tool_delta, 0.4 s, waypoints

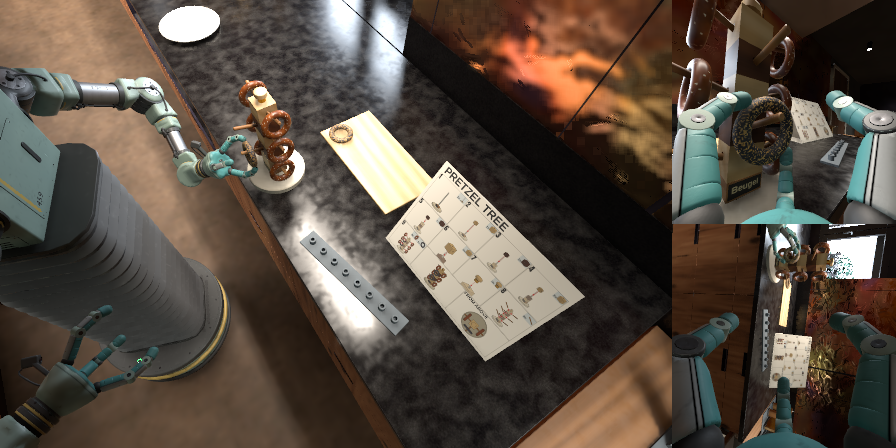R -398 722 164, 46 30 83, 59 -81 -3, 112, tips 0 -64 147, 56 32 147, -56 31 147. L -268 852 714, 84 -51 -15, -43 -49 -76, 92, tips 0 60 147, 46 -22 147, -46 -23 147. Base. Camera 1888, 1 87 50, 100 -1 0

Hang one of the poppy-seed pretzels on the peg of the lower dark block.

R500500500500500500499t500500500i501500500m499500500 L496496497500500500485t500500500i483502499m517503498 B500500500
